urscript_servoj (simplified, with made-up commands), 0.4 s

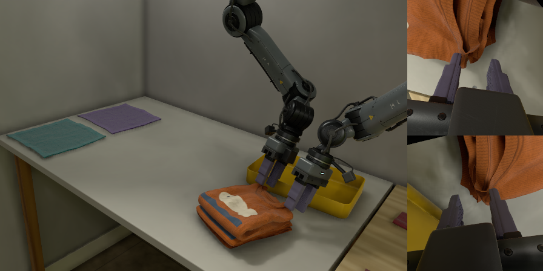R joints -7 16 -103 68 54 -46 -27, 48 -69 64, 41 -1 -91, 91 -3 41, 38. L joints -7 16 -99 68 51 -44 -32, 63 61 62, 42 -1 -91, -91 3 -42, 37. Torso joints 771. Base. Camera 757 597 612, -53 -74 -40, -83 56 6
right: servoj([-0.1211, 0.2848, -1.7915, 1.1835, 0.9345, -0.8040, -0.4787])
right: rq_move(152)
left: servoj([-0.1301, 0.2809, -1.7241, 1.1857, 0.8909, -0.7599, -0.5657])
left: rq_move(154)
set_torso([0.771])
set_base([0.000, 0.000, 0.0000])

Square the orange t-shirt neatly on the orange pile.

right: servoj([-0.1197, 0.3802, -1.7102, 1.3970, 0.7869, -0.9304, -0.4989])
left: servoj([-0.1348, 0.3705, -1.6444, 1.3930, 0.7442, -0.8987, -0.5834])
